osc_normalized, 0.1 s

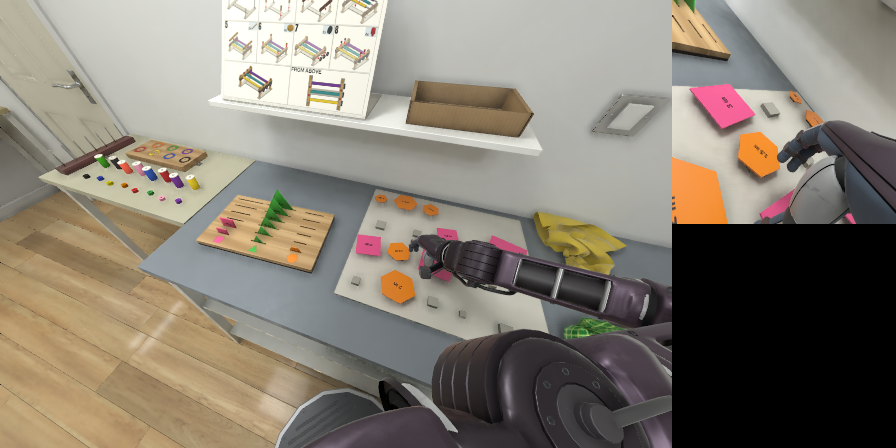R 310 -383 66, 12 0 -99, 92 -38 12, 55, tips 12 6 105, 20 73 105, 5 73 105, -8 33 56, -18 33 50. Base. Head -28 47. Camera 120 -41 556, 60 -32 -73, -47 -88 0

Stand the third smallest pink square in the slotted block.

[0.014, -0.051, 0.002, 0.004, 0.021, -0.021, -0.35, 0.000, 0.000, 0.000, 0.000, 0.000, 0.000, 0.000, 0.000, 0.000, 0.000, 0.000, 0.000, 0.000, 0.000, 0.000, 0.000, 0.000, 0.000, 0.000, 0.000]
